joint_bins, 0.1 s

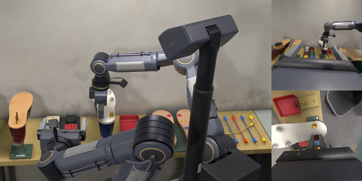R joints -2 49 39 74 -46 81 -9, 531 -46 182, 0 0 -100, -82 57 0, 15. L joints 40 -31 -6 139 76 73 59, 321 224 373, 81 -59 -7, -59 -81 2, 110. Torso joints 511. Base. Camera -707 751 1207, 67 -52 -53, -60 -80 4

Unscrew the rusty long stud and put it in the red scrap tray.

131 130 134 128 124 131 87 1 128 128 128 128 128 128 128 255 128 128 128 128
